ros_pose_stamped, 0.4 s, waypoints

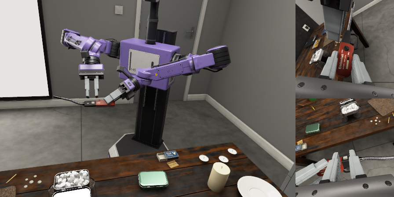R 613 15 201, 54 44 -71, 59 -81 -6, 23. L 568 56 163, 85 -37 -38, -53 -49 -69, 33. Camera 1187 487 553, -83 -34 -43, -42 90 10
right_pose: {position: {x: 0.6129, y: 0.0149, z: 0.2007}, orientation: {x: -0.884, y: -0.275, z: -0.350, w: 0.142}}
right_gripper: {position: 0.0230}
left_pose: {position: {x: 0.5678, y: 0.0558, z: 0.1627}, orientation: {x: -0.672, y: 0.490, z: -0.542, w: 0.121}}
left_gripper: {position: 0.0335}

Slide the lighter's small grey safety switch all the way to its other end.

right_pose: {position: {x: 0.6225, y: 0.0220, z: 0.1853}, orientation: {x: -0.884, y: -0.275, z: -0.350, w: 0.142}}
left_pose: {position: {x: 0.5677, y: 0.0559, z: 0.1628}, orientation: {x: -0.672, y: 0.489, z: -0.543, w: 0.121}}
left_gripper: {position: 0.0009}
